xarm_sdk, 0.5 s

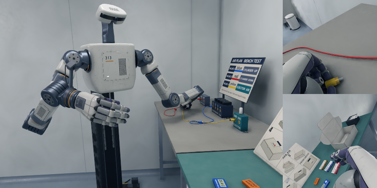R 588 -221 294, 22 93 -31, 97 -24 -3, 96, tips 15 -12 123, 21 106 124, 4 106 125, -13 107 122, -28 104 102. L -40 705 -4, -25 29 -93, 76 65 0, 3, tips 18 -32 107, 18 -57 108, 7 -44 74, -10 -40 66, -21 -39 60. Base. Camera 1140 -496 442, -83 53 -18, 55 83 -4
right.set_servo_cartesian([588.4, -220.5, 293.8, -174.1, -72.1, 70.3])
right.set_gripper_position(850)
right.move_thumb(14.9, -12.0, 123.1)
right.move_index(21.1, 105.6, 124.2)
right.move_middle(3.9, 106.3, 125.3)
right.move_ring(-12.6, 106.7, 121.6)
right.move_little(-28.1, 104.4, 102.2)
left.set_servo_cartesian([-39.9, 705.4, -3.7, 179.8, -22.2, 130.9])
left.set_gripper_position(30)
left.move_thumb(17.7, -32.0, 106.6)
left.move_index(18.4, -57.3, 108.1)
left.move_middle(6.7, -43.6, 73.8)
left.move_ring(-9.9, -40.0, 65.9)
left.move_little(-21.4, -38.7, 59.6)
base.move(0.0, 0.0, 0.0)

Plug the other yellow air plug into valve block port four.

right.set_servo_cartesian([588.3, -219.8, 294.0, -174.2, -72.0, 70.3])
left.set_servo_cartesian([-38.7, 705.3, -1.2, 179.7, -22.5, 130.4])
left.set_gripper_position(0)
left.move_thumb(19.2, -45.0, 99.5)
left.move_index(21.2, -44.7, 100.1)
left.move_middle(6.7, -43.7, 69.1)
left.move_ring(-9.9, -40.0, 60.8)
left.move_little(-20.2, -40.0, 54.8)
